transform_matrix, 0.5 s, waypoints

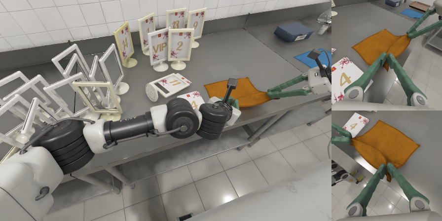R 450 -564 76, 44 41 -80, 68 -73 0, 3. L 462 -381 77, 44 -76 -49, -87 -50 0, 3. Camera 205 -23 514, 56 -18 -81, -31 -95 0
right matrix: 0.584 0.683 0.439 0.450 0.545 -0.731 0.411 -0.564 0.602 -0.001 -0.799 0.076; gripper: 0.003
left matrix: 0.242 -0.866 0.437 0.462 -0.423 -0.500 -0.756 -0.381 0.873 -0.002 -0.487 0.077; gripper: 0.003

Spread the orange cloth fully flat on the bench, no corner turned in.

right matrix: 0.599 0.683 0.417 0.406 0.561 -0.730 0.390 -0.564 0.571 0.000 -0.821 0.023; gripper: 0.006
left matrix: 0.259 -0.866 0.428 0.417 -0.442 -0.500 -0.745 -0.380 0.859 0.004 -0.512 0.024; gripper: 0.005
